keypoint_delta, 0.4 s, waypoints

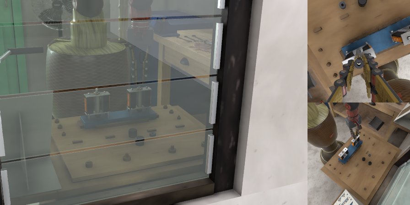R -41 423 1425, 0 100 0, -100 0 -2, 20. Base. Camera 596, 1 34 94, 100 -2 0

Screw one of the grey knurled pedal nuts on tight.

R499512501482500496521500497 B500500500
